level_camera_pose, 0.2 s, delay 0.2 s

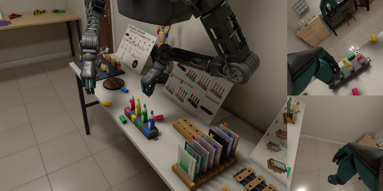R -243 562 924, 0 100 0, -5 0 -100, 40, tips 15 19 125, 23 74 125, 6 75 125, -10 40 66. L 34 597 947, 8 100 4, 86 -9 50, 0, tips 15 -37 124, 25 -56 126, 6 -48 124, -10 -42 56. Base. Camera 1585, 1 54 84, 100 -1 0
R439641481500600500495500400040t500500500i500500500m500500500r500500500 L509649487508600504586491550000t500500500i500500500m500500500r500500500 B500500500

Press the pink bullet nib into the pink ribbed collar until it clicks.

R439641481500600500495500400041 L489649499509600505587490548000t502489496i497511496m500501499r500500501
